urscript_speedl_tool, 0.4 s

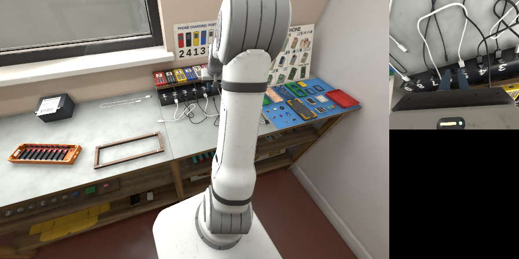R 84 486 680, -3 94 33, -100 0 -7, 17. Base. Camera 572, 0 77 64, 100 0 0

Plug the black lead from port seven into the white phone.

speedl(in_tool([0.025, -0.018, 0.061, 0.03, -0.02, 0.06]), a=5)
rq_move(216)
set_base([0.000, 0.000, 0.000])
